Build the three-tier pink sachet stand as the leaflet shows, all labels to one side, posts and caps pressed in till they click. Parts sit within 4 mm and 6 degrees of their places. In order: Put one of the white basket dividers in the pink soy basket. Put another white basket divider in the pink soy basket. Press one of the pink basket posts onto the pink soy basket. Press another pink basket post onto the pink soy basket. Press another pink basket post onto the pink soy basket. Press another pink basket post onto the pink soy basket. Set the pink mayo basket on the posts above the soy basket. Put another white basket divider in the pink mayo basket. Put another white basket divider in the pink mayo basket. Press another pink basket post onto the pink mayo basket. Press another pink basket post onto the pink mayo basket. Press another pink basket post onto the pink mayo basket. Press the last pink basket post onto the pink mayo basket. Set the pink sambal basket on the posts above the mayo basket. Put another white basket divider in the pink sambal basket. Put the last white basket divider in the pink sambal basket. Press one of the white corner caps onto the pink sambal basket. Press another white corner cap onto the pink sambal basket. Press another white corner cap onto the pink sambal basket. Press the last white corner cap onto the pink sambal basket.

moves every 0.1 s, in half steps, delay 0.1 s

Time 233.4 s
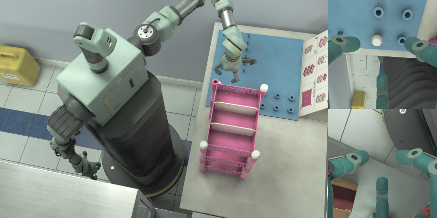C567 R358988358502600507597500476040t500472647i524514647m476514647e357860362 L545851435500600501536501407064t500540646i535480646m465480646e527777500

L455602519498514500500
L467576515
L481544507
L490518502500502498500
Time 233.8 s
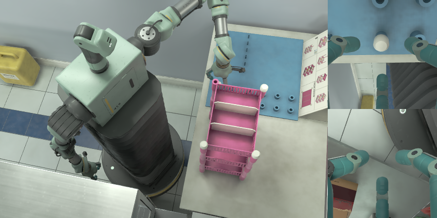C567 R358988358502600507597500476040t500472647i524514647m476514647e357860362 L538870439500600501528501404064t500540646i535480646m465480646e527779500

hold
hold
hold
L500516498t500496500i497502500m503502500
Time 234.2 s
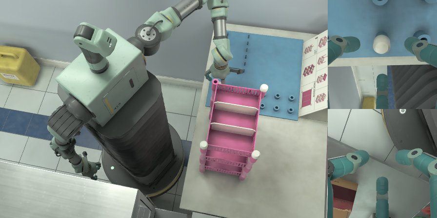C567 R358988358502600507597500476040t500472647i524514647m476514647e357860362 L537873440500600500527500404064t500540646i535480646m465480646e527780500

L500532498t500488500i490506500m510506500
L499542496i490506500
L500536498t500488500i490506500m510506500
L498524499t500488500i490506500m510506500
